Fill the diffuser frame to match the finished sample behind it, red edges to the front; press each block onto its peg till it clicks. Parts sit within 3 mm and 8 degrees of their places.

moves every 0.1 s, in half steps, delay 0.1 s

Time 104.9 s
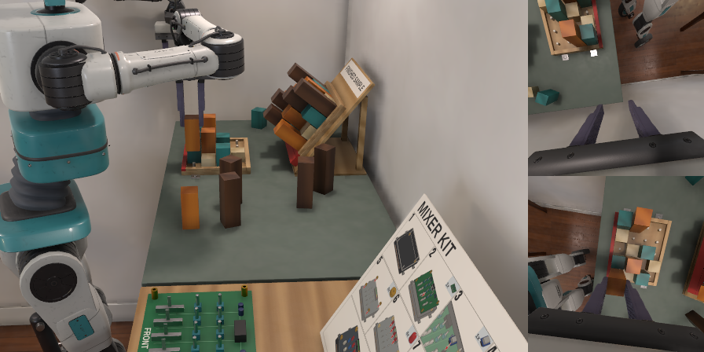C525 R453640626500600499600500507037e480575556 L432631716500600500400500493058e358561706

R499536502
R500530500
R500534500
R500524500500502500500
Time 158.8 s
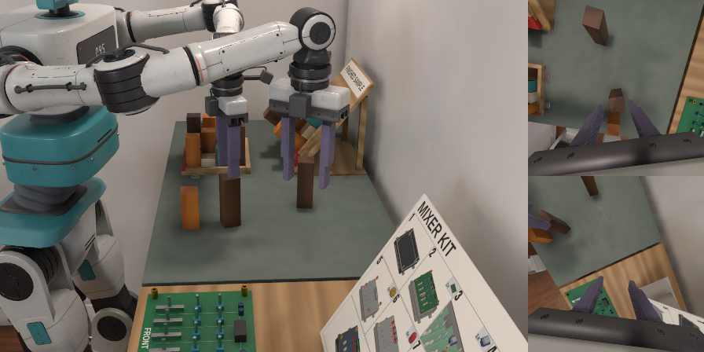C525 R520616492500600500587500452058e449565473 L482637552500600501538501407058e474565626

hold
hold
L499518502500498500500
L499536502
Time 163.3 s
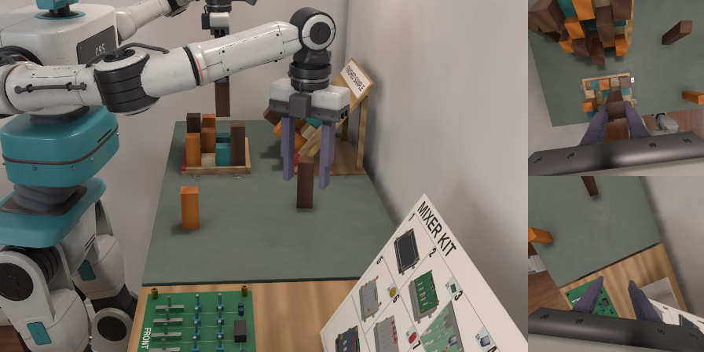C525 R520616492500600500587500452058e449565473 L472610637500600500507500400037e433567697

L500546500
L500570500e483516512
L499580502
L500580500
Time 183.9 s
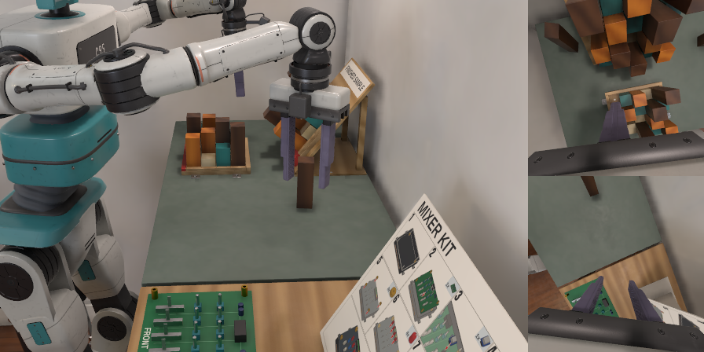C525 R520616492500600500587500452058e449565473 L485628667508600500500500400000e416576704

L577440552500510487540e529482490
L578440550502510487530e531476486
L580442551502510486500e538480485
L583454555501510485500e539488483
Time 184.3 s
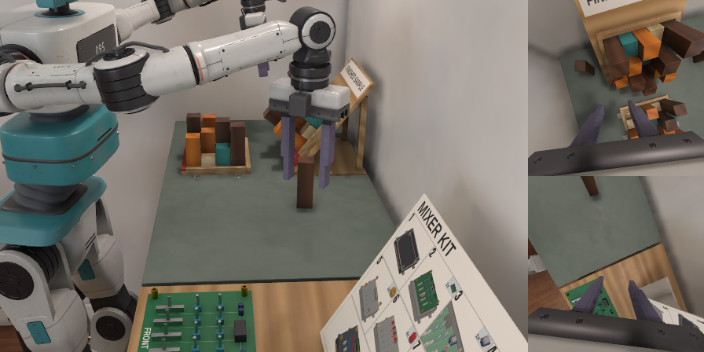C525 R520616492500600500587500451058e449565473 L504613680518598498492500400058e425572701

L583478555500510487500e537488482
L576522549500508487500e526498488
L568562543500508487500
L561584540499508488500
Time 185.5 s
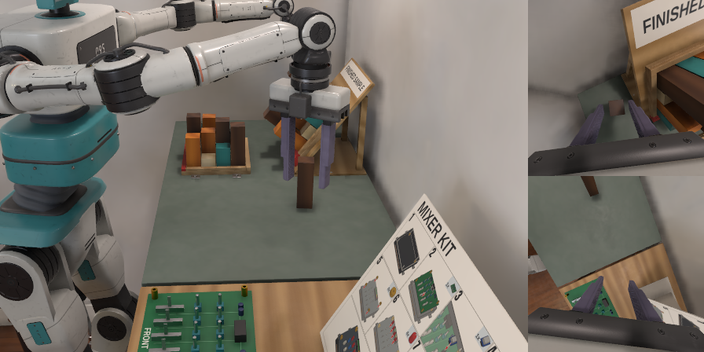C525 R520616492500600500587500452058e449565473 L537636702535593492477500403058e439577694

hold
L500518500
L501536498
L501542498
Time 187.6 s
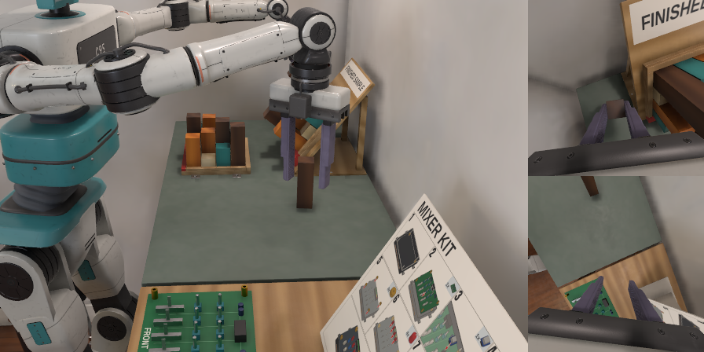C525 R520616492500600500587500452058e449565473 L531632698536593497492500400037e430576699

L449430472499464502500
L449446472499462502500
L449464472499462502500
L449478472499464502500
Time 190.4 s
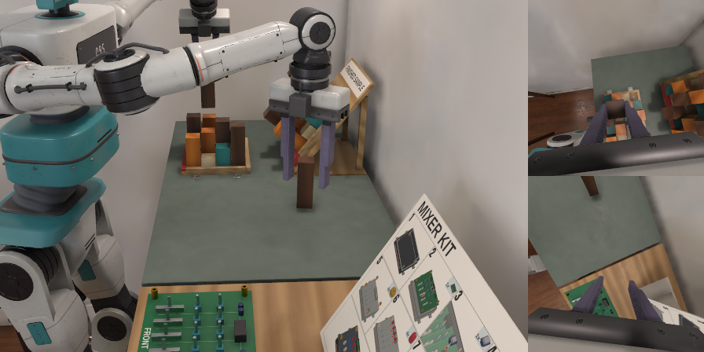C525 R520616492500600500587500452058e449565473 L460608657497593536600501507037e425555697

hold
L500500500
L500508500
L498518499
L498542499
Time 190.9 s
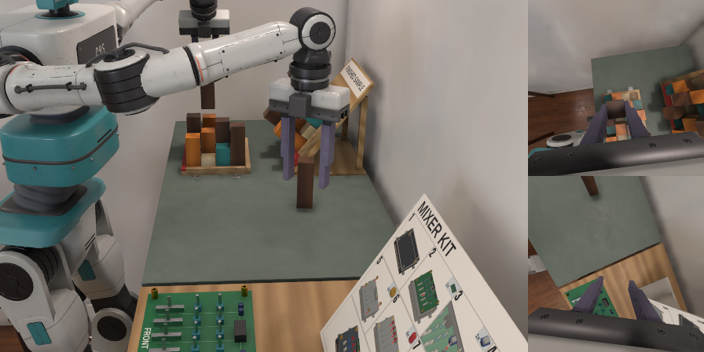C525 R520616492500600500587500452058e449565473 L460610657497593536600501507037e425556698

L500568500
L500580500
L500580500
L500580500498500499500e504520502
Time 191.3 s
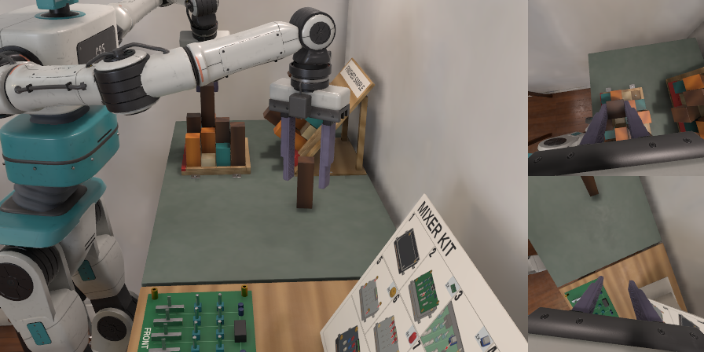C525 R520616492500600500587500452058e449565473 L460627658497593537600501507037e426562699

L501578498e505518503
L501558498e509522500
L498536499e503520504
L500530500e504520500
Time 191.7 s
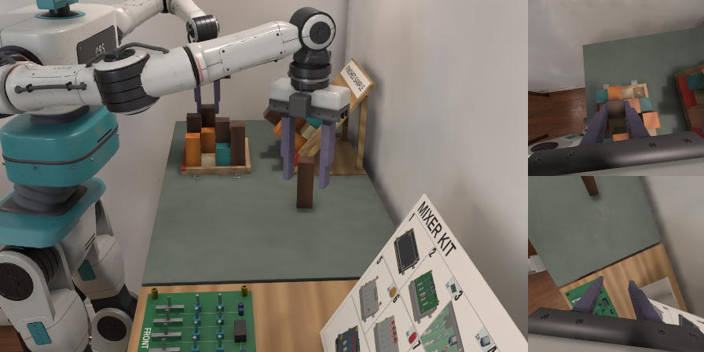C525 R520616492500600500587500452058e449565473 L460640658497593537600500507037e428565699

L501534498e504520502
L501524498
hold
L499512497
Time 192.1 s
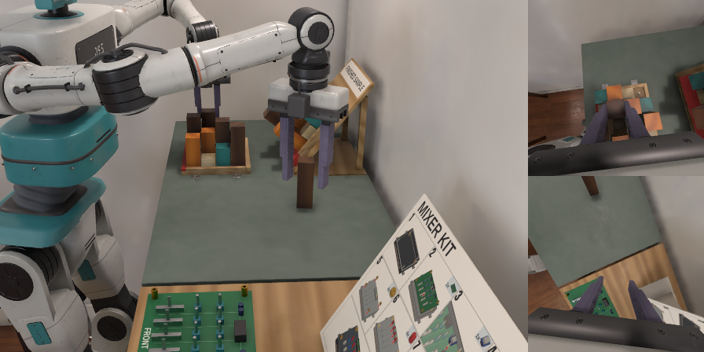C525 R519616492500600500587500452058e449565473 L460642658497593538600500507037e429567699

L499500497
L499498497
hold
hold
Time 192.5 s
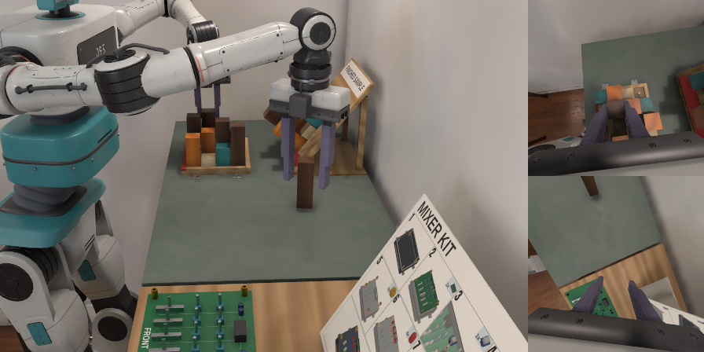C525 R520616492500600500587500452058e449565473 L460642658497593537600500507037e429567699

hold
L499498497497500501521
hold
hold
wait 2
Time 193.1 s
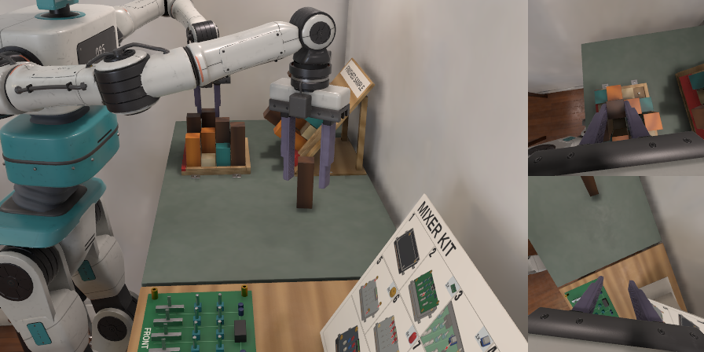C525 R520616492500600500587500452058e449565473 L460641657497593537600500507057e428567699

L500500500
L500498500
L501480498
L505460494498500499500
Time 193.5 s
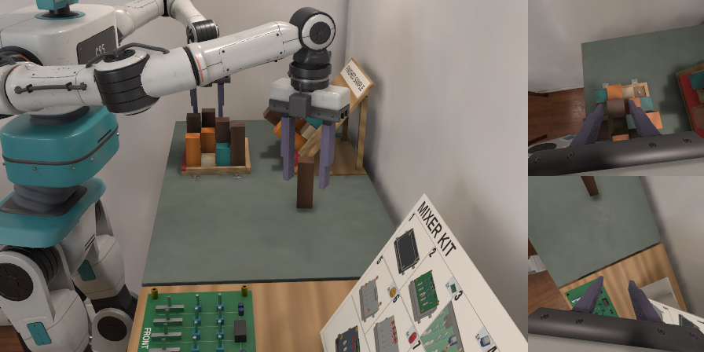C525 R520616492500600500587500452058e449565473 L460641657497593536600501507058e428567699

L521456475496500500500
L539462450491502500500
L555478431488504501500
L562496421487504500500
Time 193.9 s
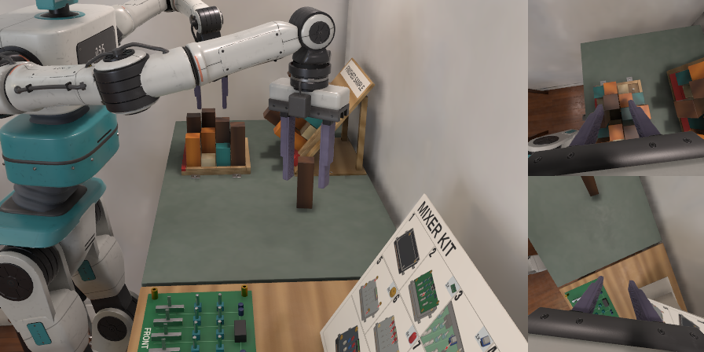C525 R520616492500600500587500452058e449565473 L466632650498595532600501506058e436560694

L566506416485502499500
L566506416483502499500e556476447
L567506414484504497500
L566506416486504498500
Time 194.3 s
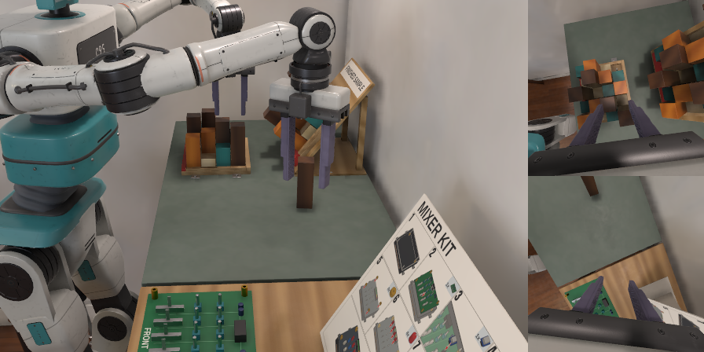C525 R520616492500600500587500452058e449565473 L481632632498598521600501504058e449555681

L566508416485504499500
L567508414483504499500
L566508416484504497500
L566508416484504497500
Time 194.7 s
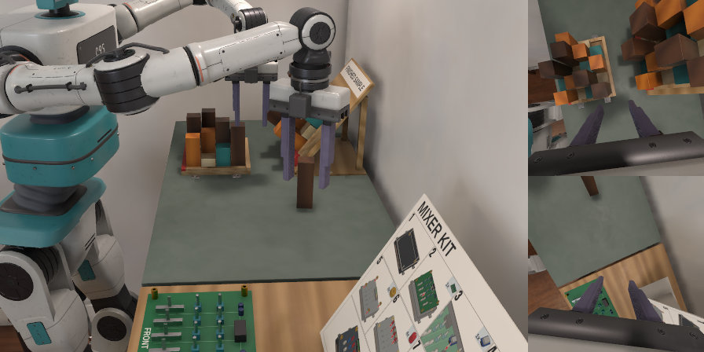C525 R520616492500600500587500452058e449565473 L494634615499599512600501501058e458555672

L567508414483504499500
L568508417485504499500
L568506417486504498500
L565506418486504498500
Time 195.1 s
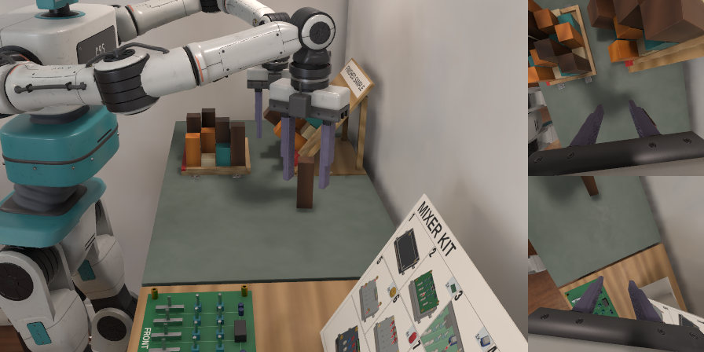C525 R520616492500600500587500452058e449565473 L510635595499600500600501498058e468559654

L560506424486502498500
L555508435487502498500
L543506452490502498500
L530506465494502499500
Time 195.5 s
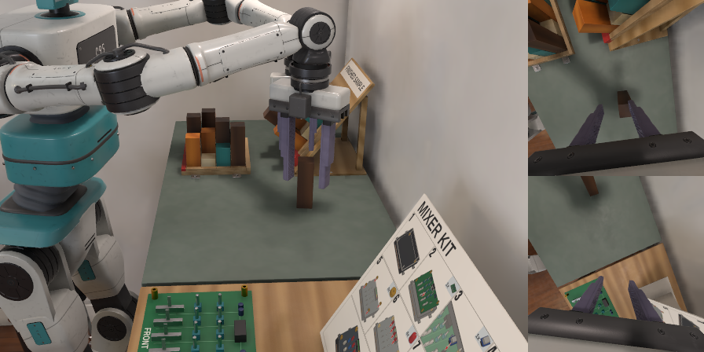C525 R520616492500600500587500452058e449565473 L521636580499600491600501496058e472563642

L517502484496500498500
L506502496
hold
hold
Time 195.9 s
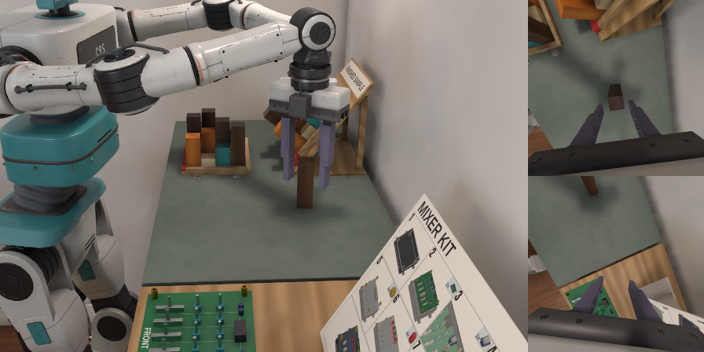C525 R520616492500600500587500452058e449565473 L525637576499599488600500495058e473565637

L500518500
L500536500
L499542502
L499534502
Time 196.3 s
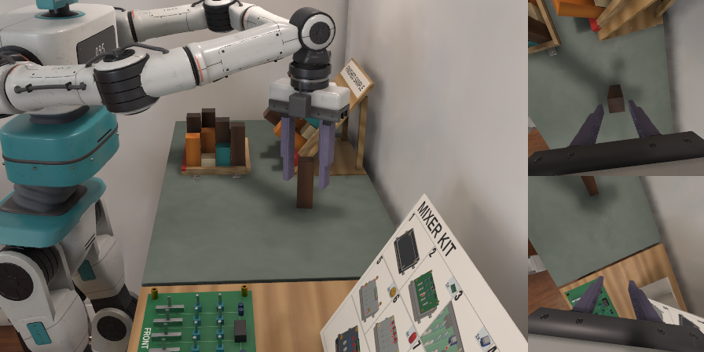C525 R520616492500600500587500452058e449565473 L525642576499599488600500495058e474568638

L500520500
hold
hold
hold
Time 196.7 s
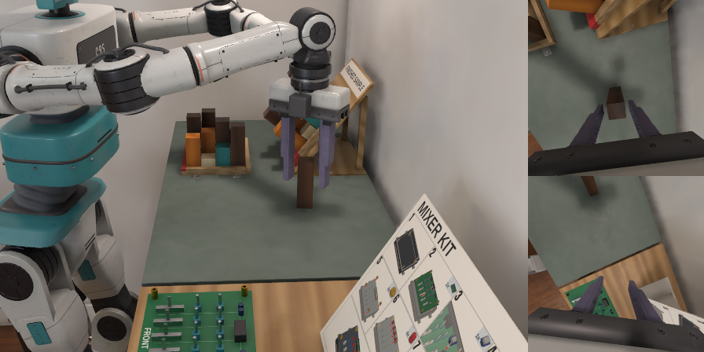C525 R520616492500600500587500452058e449565473 L525645576499599488600500495058e474569638

L500500500500502500460
L500500500500502500460
L500500500500500500460
hold
L500500500500500500463
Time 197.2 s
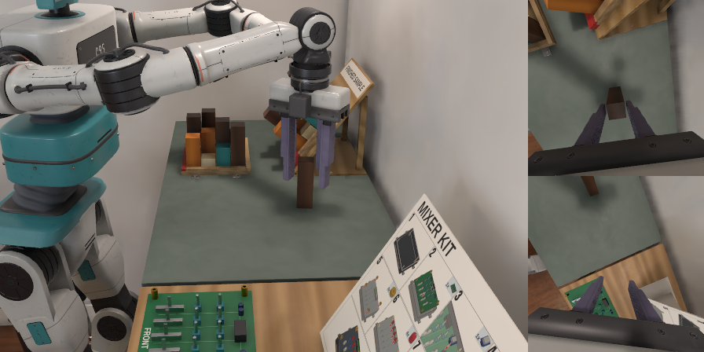C525 R520616492500600500587500452058e449565473 L525645576500599488600500495037e474569638

hold
L497490507500502500500
L491472518500508500500
L483454536500516500500
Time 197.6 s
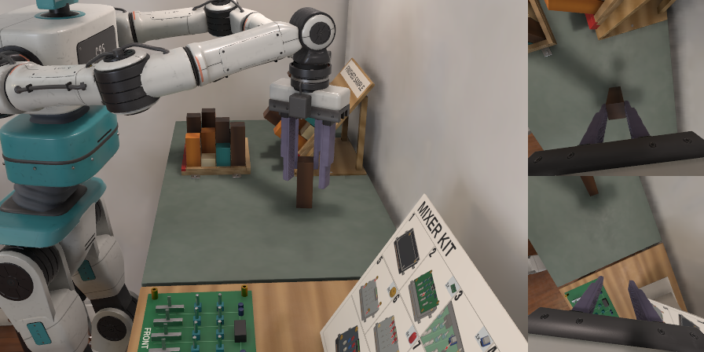C525 R520616492500600500587500452058e449565473 L525645576499599488600500494037e474569639

L473442553500524500500e482462558
L466438568500532500500
L461438577502536501500
L460438580501536503500
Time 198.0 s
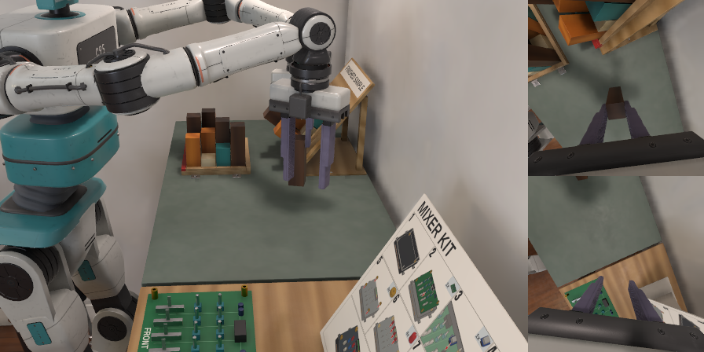C525 R520616492500600500587500452058e449565473 L519632589498599488596499474037e468560655

L460436580501536503500
L460436580501536503500
L461436581502536501500
L461438581500536500500
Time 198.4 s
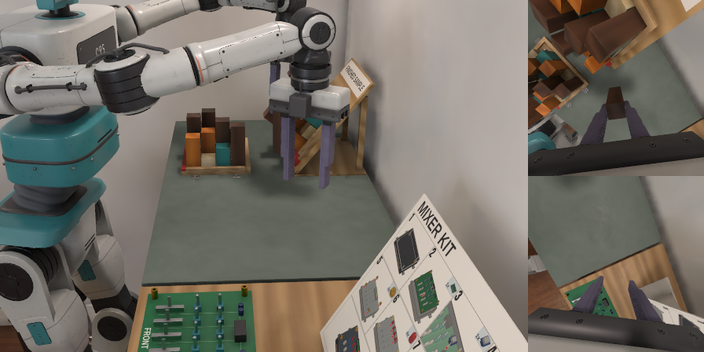C525 R520616492500600500587500452058e449565473 L510618607494599489586499449037e460556669

L460438580499538502500
L459444582501538503500
L460456585502538501500
L460474585502538501500
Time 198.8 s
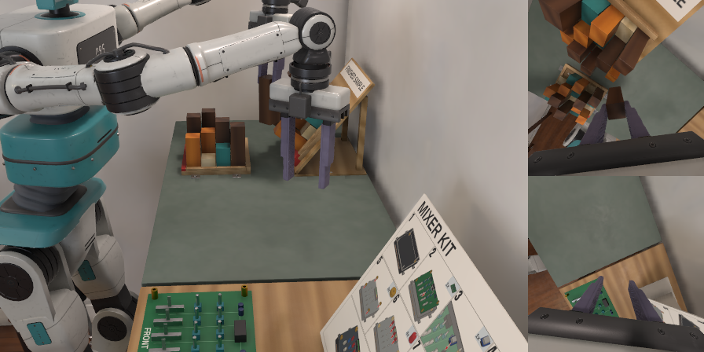C525 R520616492500600500587500452058e449565473 L501605624492599491568499427037e450556680

L460492585502538501500
L461508583502538501500
L461522583501536503500e449524547
L459532582501536503500e445528545
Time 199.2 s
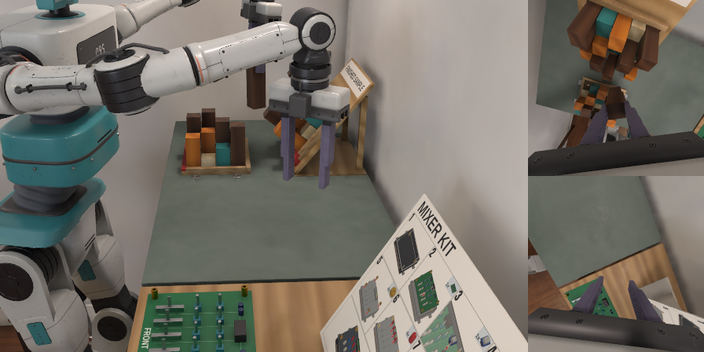C525 R520616492500600500587500452058e449565473 L492605643490599494545499411037e440560691

L461538583502538501500e442532543
L462538580500536500500
L467534570500530500500
L473526556502524501500
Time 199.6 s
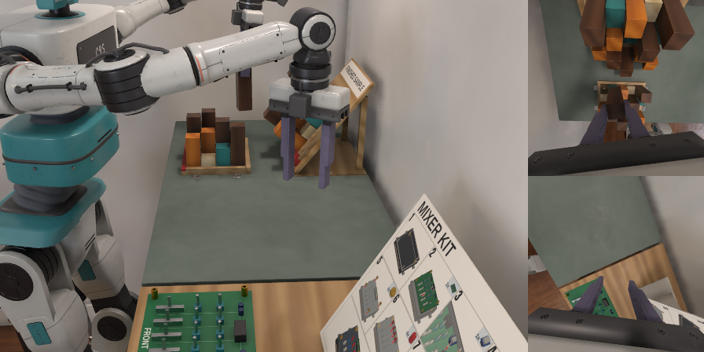C525 R520616492500600500587500452058e449565473 L484612658488599496522499402037e430566698

L481518540502518501500
L489510523502512501500
L495504511
hold
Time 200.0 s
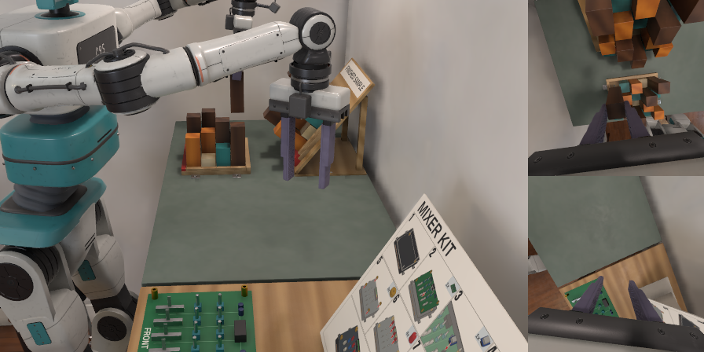C525 R520616492500600500587500452058e449565473 L480616668488599499508500400037e424570701

hold
L500508500
L498522499
L498550499
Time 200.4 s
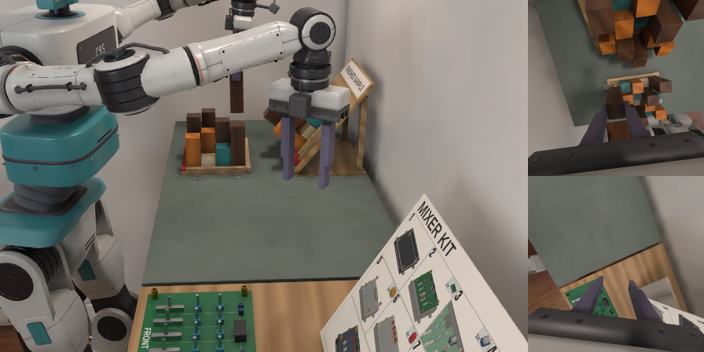C525 R520616492500600500587500452058e449565473 L479617668487599499507500400037e423571701

L500574500
L502586501
L502584501
L500560500
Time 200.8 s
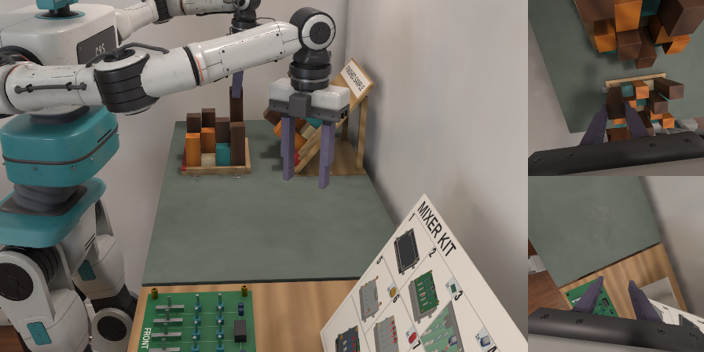C525 R520616492500600500587500452058e449565473 L479632668487599499507500400037e422574702

L498536499
L500530500500500500500
L500532500
L500522500
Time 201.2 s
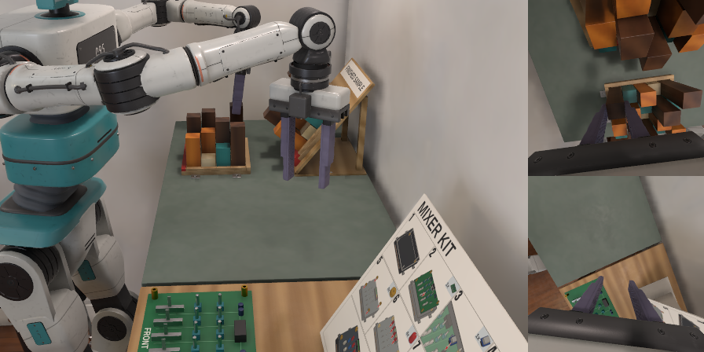C525 R520616492500600500587500452058e449565473 L479642668487599499507500400037e421575702

L500520500
L500510500
L500500500
L500496500
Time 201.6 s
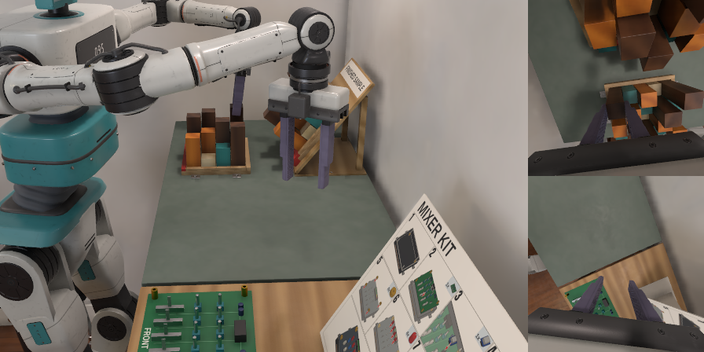C525 R519616492500600500587500452058e449565473 L479643668487599499507500400037e421576702

hold
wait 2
L500496500500500500521
hold
hold
